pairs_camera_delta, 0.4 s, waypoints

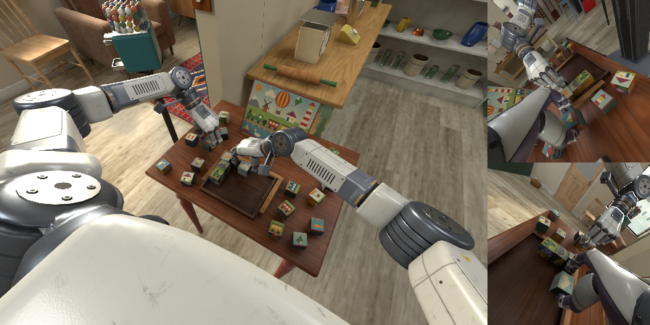R 4 10 716, -10 54 84, -86 -48 20, 50, tips 15 15 124, 24 77 126, 7 83 126, -10 41 66, -22 39 59. L -128 -77 749, 0 58 81, -81 -48 34, 33, tips 15 -22 124, 23 -70 125, 6 -70 125, -10 -41 57, -22 -41 52. Camera 629, 0 -59 -81

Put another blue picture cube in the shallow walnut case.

R: position x=-10 y=-7 z=-3 rotation rx=+7.1 ry=-10.0 rz=+7.3 grip=-2 thumb thumb_x=-1 thumb_y=+0 thumb_z=+0 index index_x=+0 index_y=+0 index_z=+0 middle middle_x=-1 middle_y=-4 middle_z=+0 ring ring_x=+0 ring_y=+0 ring_z=+0 little little_x=+0 little_y=+0 little_z=+0 | L: position x=+10 y=+47 z=-71 rotation rx=-0.4 ry=+0.1 rz=+0.4 grip=-14 thumb thumb_x=+1 thumb_y=-14 thumb_z=-3 index index_x=-1 index_y=+7 index_z=-2 middle middle_x=+0 middle_y=+7 middle_z=-2 ring ring_x=-1 ring_y=-3 ring_z=-2 little little_x=+0 little_y=+0 little_z=+0
